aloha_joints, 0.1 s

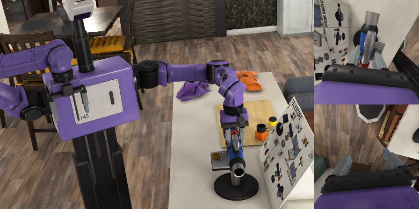R joints 151 45 71 116 -1 -118 107, 333 -132 452, 0 0 -100, 0 100 0, 94. L joints 77 70 112 97 -49 -126 -136, 504 394 245, 0 1 -100, -44 -90 -1, 37. Torso joints 813. Base. Camera 1678 -303 1064, -85 30 -43, 38 92 -12
[1.348, 1.217, 1.963, 1.690, -0.858, -2.206, -2.366, 0.39, 2.640, 0.778, 1.246, 2.030, -0.017, -2.067, 1.870, 1.00, 0.813, 0.000, 0.000, 0.000]

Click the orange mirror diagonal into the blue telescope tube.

[1.387, 1.214, 1.957, 1.685, -0.813, -2.254, -2.335, 0.39, 2.640, 0.778, 1.246, 2.031, -0.017, -2.067, 1.870, 1.00, 0.813, 0.000, 0.000, 0.001]
